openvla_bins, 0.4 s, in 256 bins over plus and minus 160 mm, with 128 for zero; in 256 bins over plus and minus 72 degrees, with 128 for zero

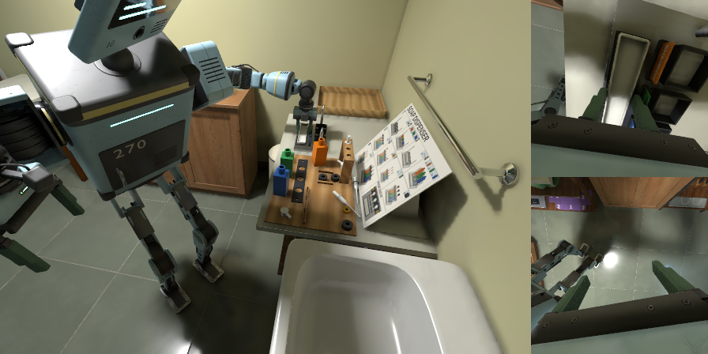R -369 103 445, 17 74 65, 8 64 -76, 110. L 189 -226 1238, 0 77 63, 98 13 -16, 46. Base. Camera 657, -1 -77 -64

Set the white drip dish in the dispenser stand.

128 128 128 128 128 128 255 128 124 124 128 128 128 106 128 128 128
